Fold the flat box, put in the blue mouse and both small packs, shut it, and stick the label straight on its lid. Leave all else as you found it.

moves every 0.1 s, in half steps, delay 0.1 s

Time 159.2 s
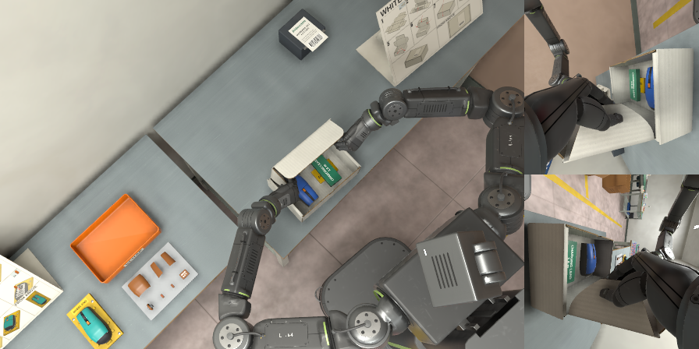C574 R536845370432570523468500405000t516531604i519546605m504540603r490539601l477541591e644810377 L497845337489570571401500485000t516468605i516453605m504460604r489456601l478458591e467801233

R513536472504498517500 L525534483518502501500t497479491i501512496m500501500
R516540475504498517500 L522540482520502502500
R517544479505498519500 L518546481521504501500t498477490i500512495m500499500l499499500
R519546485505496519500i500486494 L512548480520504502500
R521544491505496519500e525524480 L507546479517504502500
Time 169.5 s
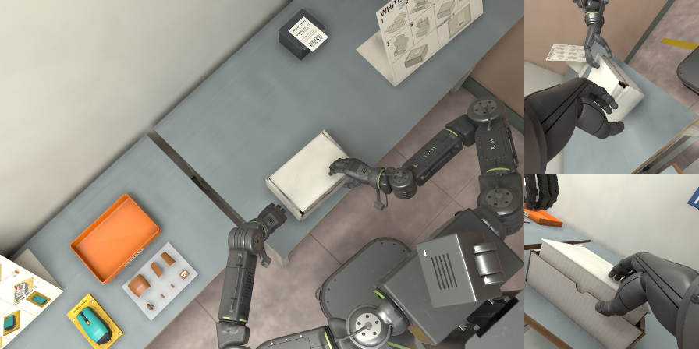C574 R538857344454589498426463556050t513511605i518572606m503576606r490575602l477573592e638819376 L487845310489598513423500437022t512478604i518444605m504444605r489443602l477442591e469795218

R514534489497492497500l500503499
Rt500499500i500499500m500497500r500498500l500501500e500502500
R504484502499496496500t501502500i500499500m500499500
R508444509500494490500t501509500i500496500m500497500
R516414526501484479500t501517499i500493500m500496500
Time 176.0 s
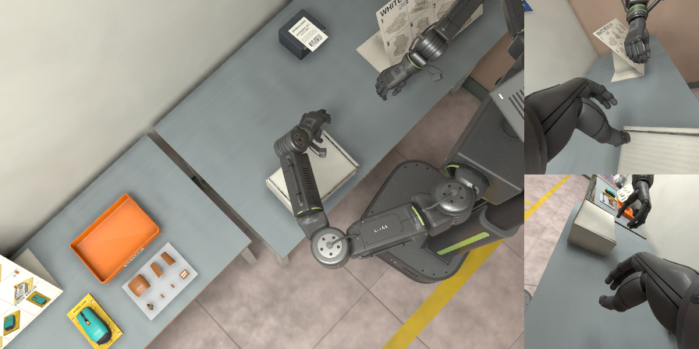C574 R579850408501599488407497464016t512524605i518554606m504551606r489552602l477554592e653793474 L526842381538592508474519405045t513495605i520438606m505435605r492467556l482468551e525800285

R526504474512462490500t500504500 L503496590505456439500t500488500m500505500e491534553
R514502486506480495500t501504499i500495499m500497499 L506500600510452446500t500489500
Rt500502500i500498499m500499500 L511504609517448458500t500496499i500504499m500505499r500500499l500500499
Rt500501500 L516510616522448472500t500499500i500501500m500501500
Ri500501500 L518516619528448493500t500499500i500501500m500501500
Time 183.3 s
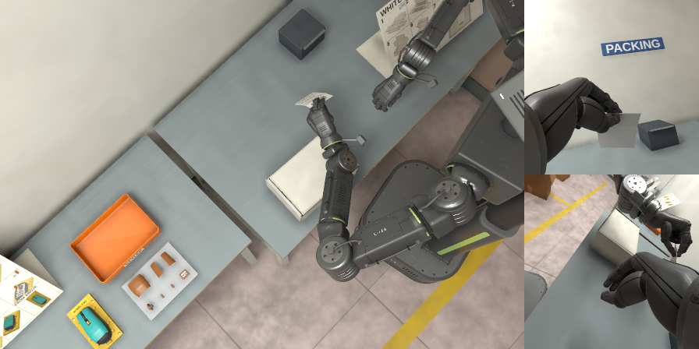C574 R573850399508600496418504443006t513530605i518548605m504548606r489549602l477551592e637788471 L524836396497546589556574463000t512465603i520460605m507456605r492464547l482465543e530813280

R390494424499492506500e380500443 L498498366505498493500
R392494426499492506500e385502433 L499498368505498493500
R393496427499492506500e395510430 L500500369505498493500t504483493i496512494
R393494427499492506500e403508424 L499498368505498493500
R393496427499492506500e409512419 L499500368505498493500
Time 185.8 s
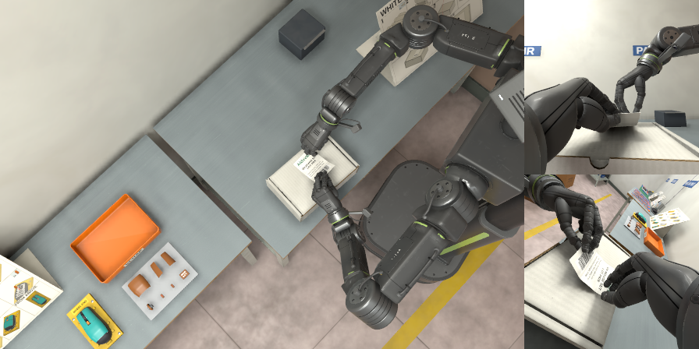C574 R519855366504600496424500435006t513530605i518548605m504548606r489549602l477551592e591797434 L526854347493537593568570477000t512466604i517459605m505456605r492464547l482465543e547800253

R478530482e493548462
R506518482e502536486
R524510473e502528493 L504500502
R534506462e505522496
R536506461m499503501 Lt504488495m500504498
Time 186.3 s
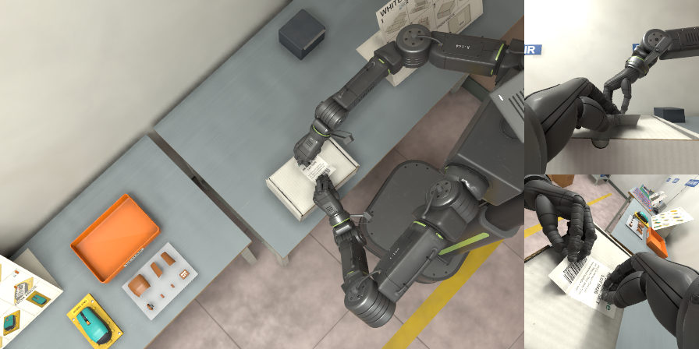C574 R516860361503600496424500435005t512530604i518548605m504547605r489549602l477551592e588807426 L527858346493537593567570477000t512467604i517460605m505456605r492464547l482465543e547802254

R527508470 Lt504485494i499510495m500505497
R516512485 Lt504487495m500505498
R509514495t502499500m500503501 Lt504488495m499504498
R506516498
Rt504499501
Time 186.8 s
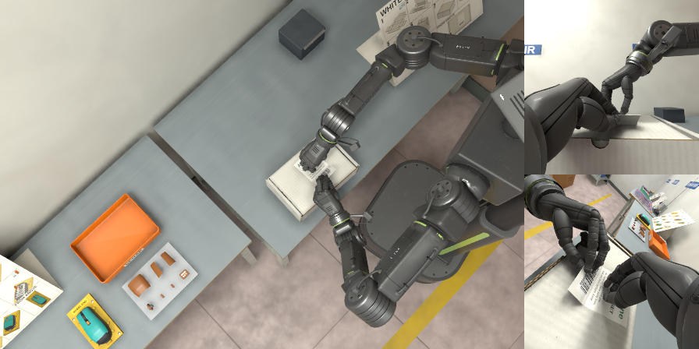C574 R520860356503600496424500435005t510531604i518548605m503548604r489549602l477551592e589808425 L527858346493537593567570477000t511467604i515460604m505456605r492464547l482465543e547802254

R504516499t505499501m500503502
hold
Rt506498501
Rt507498501m500504502 Lt504487495m500503499
hold
R504508499t508498501
R504490499m500504503 Lm500503498
R524480517t507498501m500505503
R555478546t501499501 Lt504485494i501510495m500505497
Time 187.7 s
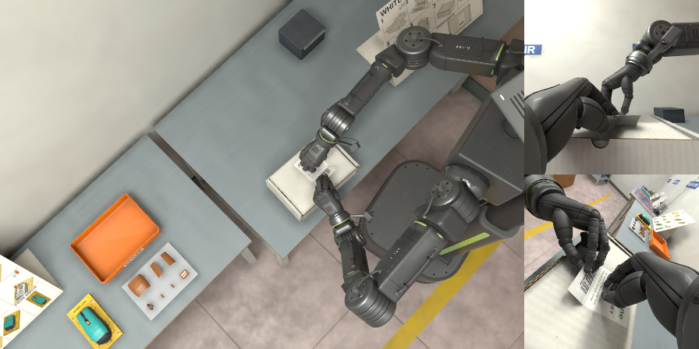C574 R520860356503600497424500435006t516530604i518548605m503548605r489549602l477551592e589808425 L527858346493537593567570477000t511468604i515460604m505456605r492464547l482465543e547802254

R574490564t496500500m500499500e544492587 Lt504482493i501512494m500506497
R570512562t495501499m500497498e546502576 Lt503485494i500508496m500505498
R551522541t496501499 Lt503487495i499502499m499504498
Rm500498499 Li499504499
Li499505498
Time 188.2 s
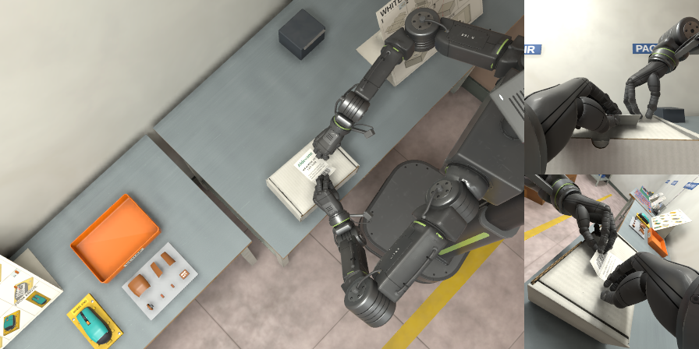C574 R531859366502600496424499435007t513530604i518548605m503549606r489549602l477551592e596808439 L527858346493537593568570477000t511467603i519460604m505456605r492464547l482465543e547802254

R505504503 Lt503487495
Lt503488496
Lt503487496i499506498m500505498
L501498502
L500494503
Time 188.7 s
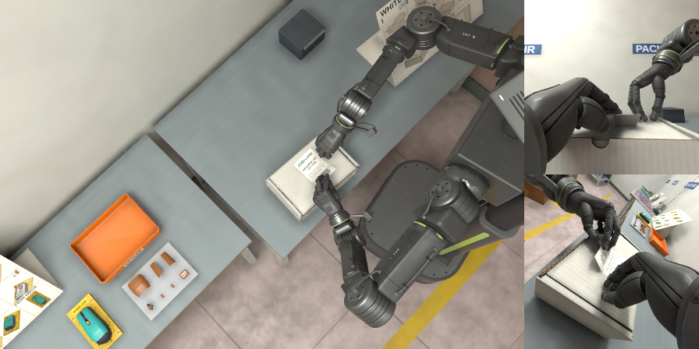C574 R532860367503600496424499435006t513530604i518548605m503549605r489549602l477551592e597808440 L527858346494537593567570477000t511467604i519460605m505455605r492464547l482465543e547802254

L498492507
L496488508
L496488508
L496488508t504487495
L495488509
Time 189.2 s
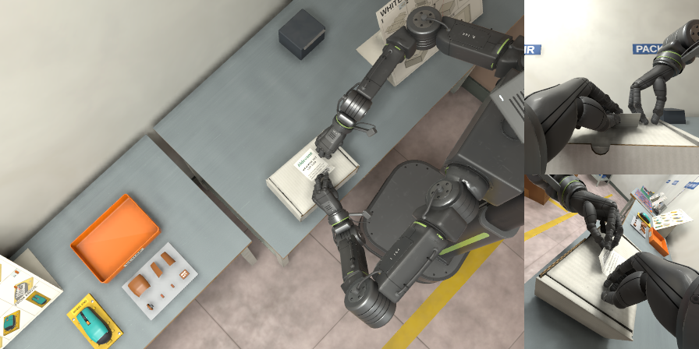C574 R532860367503600496424499435006t513530604i518548605m503549605r489549602l477551592e597808440 L526856347494537593568570477000t512466604i521460605m505456605r492464547l482465543e547802254

L495488509t504485494i496508496m500505497
L495486509t504483492i495510495m500506497
L496486508t504481491i495513494m499507496
L496486508t504483492m499505497
L495486507t504482492i498517492m499505497
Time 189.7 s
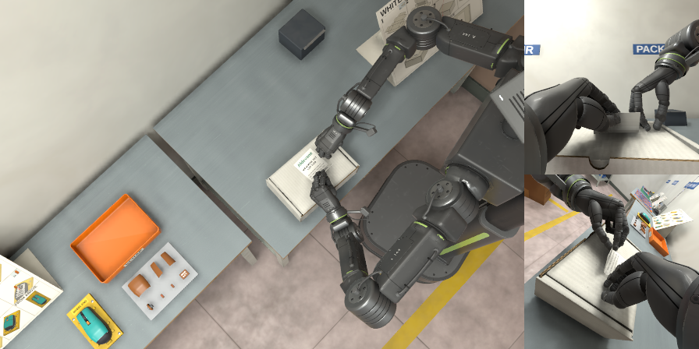C574 R532860367503600496424499435006t513530604i518548605m503549605r489549602l477551592e597808440 L525854349494537593568570477000t512466604i516458605m505458605r492464547l482465543e547801254

Rm500499501 L495488507t503486494i497512494m500504498
L497486505t502488496i497509496m500504499
L498486507m500504498
L498486507i497507497
L498486507i497508496
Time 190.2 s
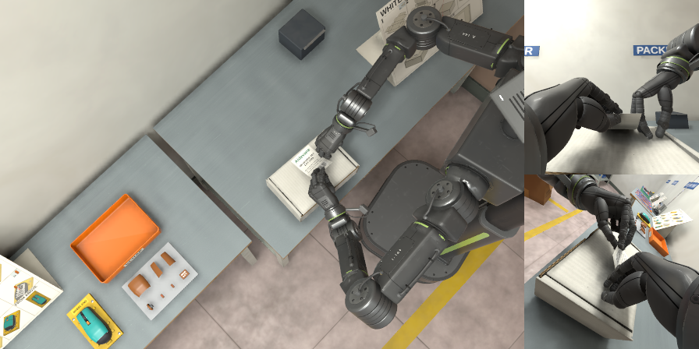C574 R532860367503600496424499435006t513530604i518548605m503549605r489549602l477551592e597808440 L523851350494537593568570477000t513466604i520460605m505456606r492464547l482465543e547800253

L497486505
L497486505
L497486505
L498486507
Rm500500501 L498486507
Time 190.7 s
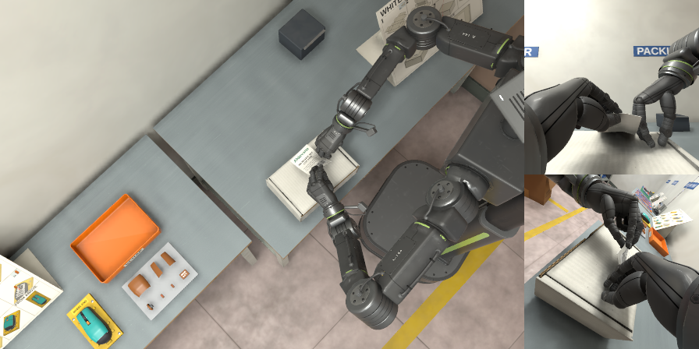C574 R532860367503600496424499435006t513530604i518548605m503548605r489549602l477551592e597808440 L522848351494537593568570477000t512466604i520459605m505456606r492464547l482465543e547799253

L495486507
L495486507
L497486505
L498486507
L498486507t503488495i497510496
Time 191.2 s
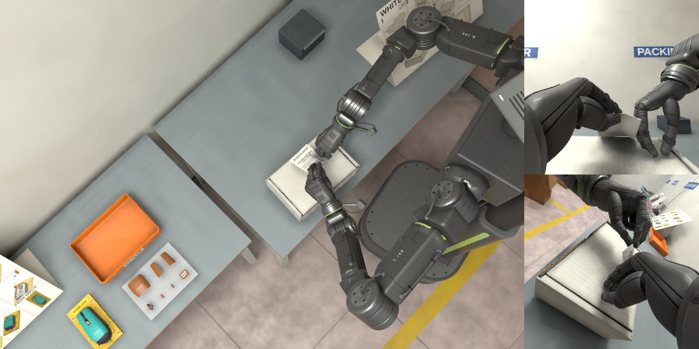C574 R532860367503600496424499435006t513530604i518548605m503549605r489549602l477551592e597808440 L521846352494537593568570477000t512466604i520459605m505456606r492464547l482465543e548798253

L498486507
L498488507
L497488505
L497486505
L497486505
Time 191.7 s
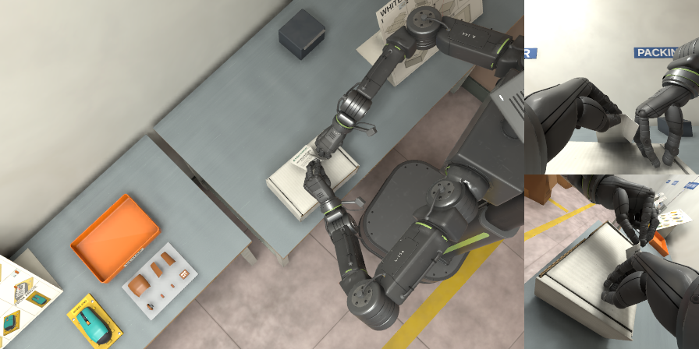C574 R532860367503600496424499435006t513530604i518548605m503549605r489549602l477551592e597808440 L520843353494537593568570477000t512467604i519460605m505456605r492464547l482465543e548797253

Rm499500500 L498486507
L496486508
L496486508
L497486505
L498486504
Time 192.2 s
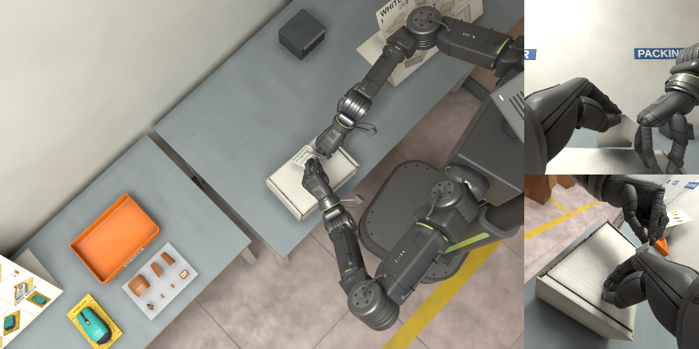C574 R532860367503600496424499435006t513530604i518548605m503548605r489549602l477551592e597808440 L519841355494537593568570477000t512467604i519460605m505456605r492464547l482465543e548796252

Rm500501501 L500484503
L501484502
Rm501501501 L501484502
L503484500
L503484500
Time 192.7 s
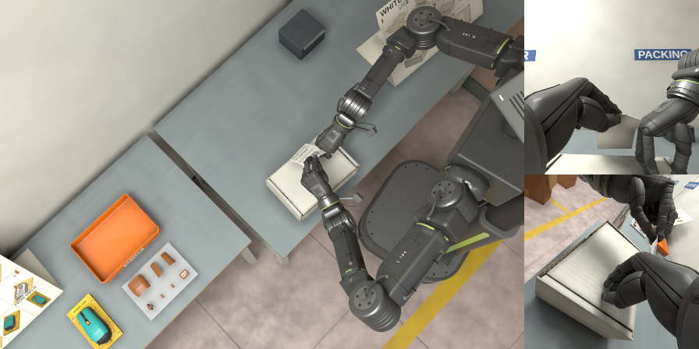C574 R532860367503600496424500435006t513530604i518548605m503549605r489549602l477551592e597808440 L518838355494537593568570477000t512467604i519460605m505456605r492464547l482465543e548795252

L503488500
hold
hold
Rm500501502
hold
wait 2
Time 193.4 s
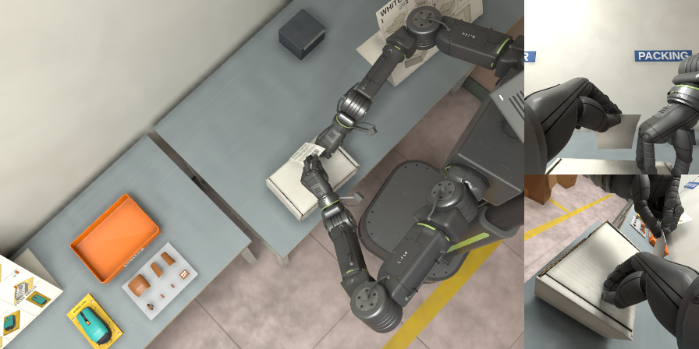C574 R532860367503600496424499435006t513530604i518548605m504548605r489549602l477551592e597808440 L518836355494537593568570477000t512467604i519460605m505456605r492464547l482465543e549794251

hold
L503498503
hold
Rm499502501
L504498502
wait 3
R507486512m500502502 L511500491500504500500
R512466524 L519502479500508500500
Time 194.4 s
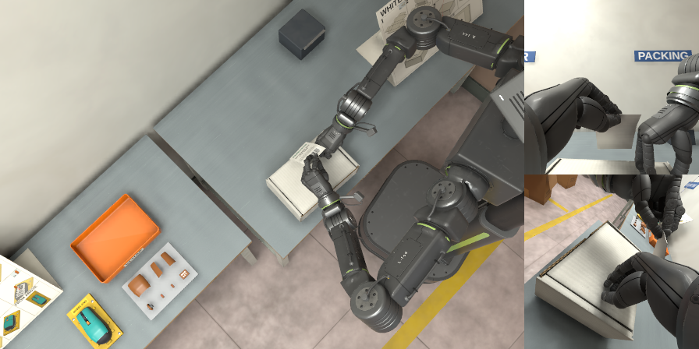C574 R532860367503600496424500435006t513530604i518548605m503549605r489549602l477551592e597808440 L518836355494537593568570477000t512467604i519460605m505456605r492464547l482465543e549794251

R506452533 L528514475500512500500
R499450534m501499499 L534528475502514499500
R494466525 L525534483502512499500
L514532492
Rm500499499 L506532498
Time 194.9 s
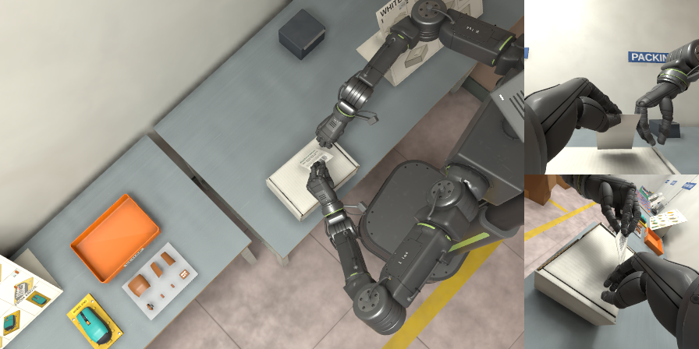C574 R532852373503600496424500435006t513530604i518548605m504549606r489549602l477551592e599804444 L523840351501536593566570472000t512467604i519460605m505456605r492464547l482465543e550793250

L506536498
L511540491
R497498497 L517542483
R467506478 L521544481
R434516456 L521546481
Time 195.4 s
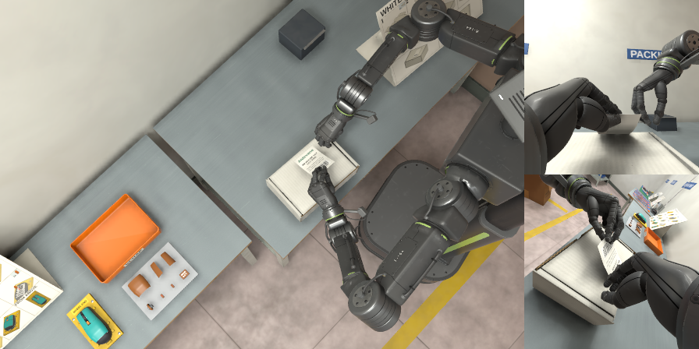C574 R530852372503600496424500435006t513530604i518548605m504548605r489549602l477551592e598804443 L526849349502536593566570472000t512467604i519460605m505456605r492464547l482465543e548798252

R412530442 L516548482
R412538442 L514546486
R441538458 L509532492
R474530477e485514458 L506516498
R505518481e496506485
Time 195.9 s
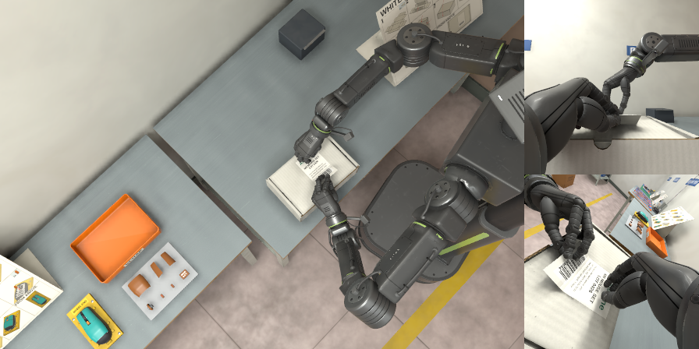C574 R515858362504600496424501435006t513530604i518548605m504548605r489549602l477551592e589808427 L527857346502536593566570472000t512467604i518461605m505456605r492464547l482465543e547802254

R524508473e497496497
R534504462e497498497
R537506460m500502501e502512496 Lt504484494i498509496m500505498
R527508470e505526493 Lt504487495i498508496m500504498
R517510483e505526493
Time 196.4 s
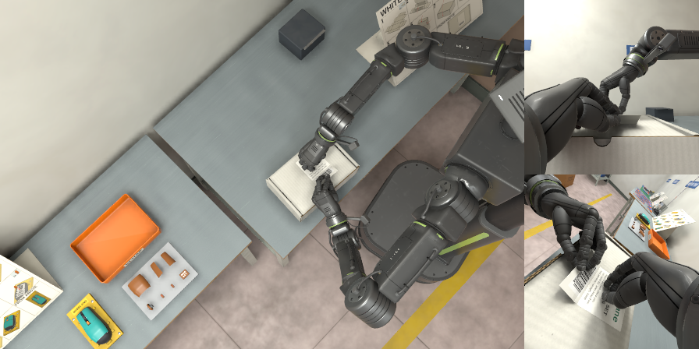C574 R519860356503600496424500435005t512530604i518548605m504547604r489549602l477551592e589808426 L528858346502536593566570472000t511467604i519461604m505455606r492464547l482465543e547802254

R509512495t502499501m499502502e503522495 Lt504486494m500505497
R506516498m499503502 Lt504486495m500504498
Lt504487495i499509496
Rt504498501m500503502 Lt505485494i499511495m500506498
Rt505498501 Lt505483493i498512494m499507497
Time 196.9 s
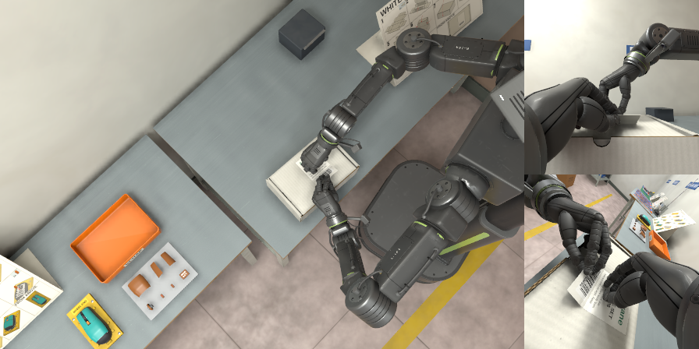C574 R520860355503600496424500435004t510531604i518548605m503548605r489549602l477551592e589811425 L528858346502536593566570471000t511467604i517460605m505456606r492464547l482465543e547802254

Rt506498501 Lt505481491i498513493m499508496
Rm500504502 Li498512494
Rt506498501 Li497510495
Rt507498502m500504503 Lt503490497i498505498m500504499
L502496499t500500501i500501500m500500501
Rt508497501m500505503 Lt500501500i500499500m500499500
L503496500t500502500i501497501m500498500
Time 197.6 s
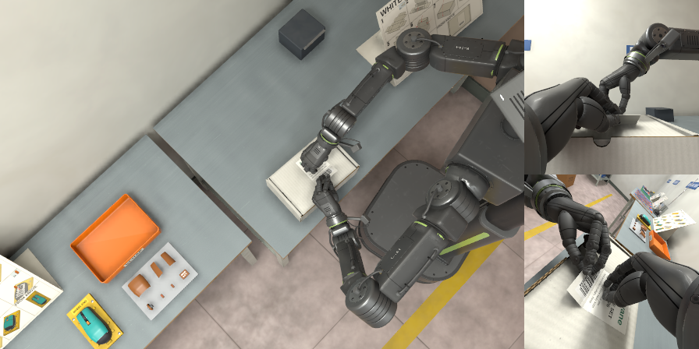C574 R520860355503600497424500435004t510531605i518548605m503547605r489549602l477551592e589811425 L528858346502536593566570472000t511467604i519460605m505455606r492464547l482465543e547802254

Rt509496501 L503496497t501502499i500497500m500497499
Rm500506503 L508496491t501502500i500496500m500497500
L513496487t502508500i500491500m500492500r500500501l500500502
Rt506496501m500507503 L516496482t504508500i501487501m500494500r500502505l500501502
L518496478t507508500r500501504l500502505
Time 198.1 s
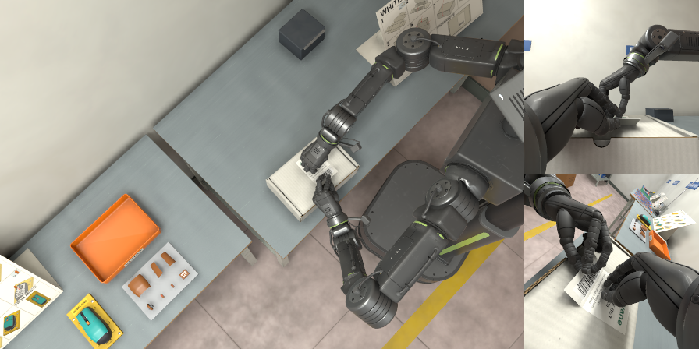C574 R520860355503600496424500435004t514531605i518548605m504547605r489549602l477551592e589811425 L528857345502536593566570472008t507474604i519456605m505449606r492464548l482465544e548801253

L520496477t509507500i501493500l500501503
Rt500496501m499507504 L516498482t510506501r500500502
Rt499496501m499507504 Lt509504501l500500501
Rt495496501 Lt510504501i500499500r500500502l500500501
Rt494496501m499508504 L505498496t503499500l500500501
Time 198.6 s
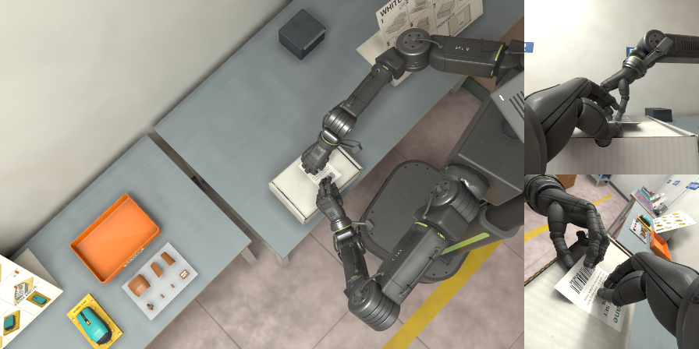C574 R521860354503600496424500435005t520530605i518548605m504548605r489549602l477551592e589811425 L531857342502536593566570472021t515480604i520447605m505447606r492466553l482467547e549800252

Lt497495500r500501503l501500502
Rt493496501 Lt496494500
Rt492496501m499508504 Lt497496500
Rt491496500m499509504 Ll500500501
Rt490496500 L498500501
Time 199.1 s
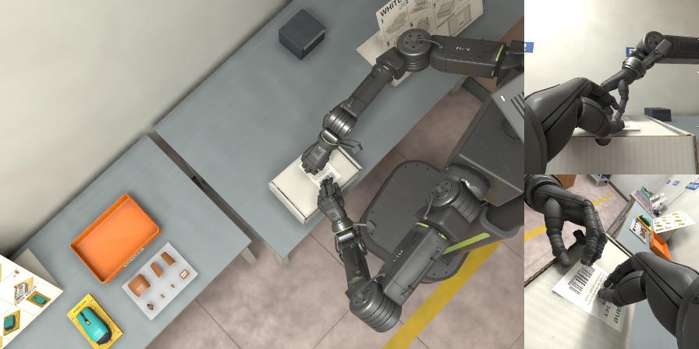C574 R521860354503600496424499435005t519530605i518548605m503548605r489549602l477551592e589811425 L532857341502536593566570472017t513476605i520446605m505447606r492467556l482467549e549800252

Rt489496500m500509504 L497502503
Rt491496500
hold
Rm500509505
Rt497498500m500506503
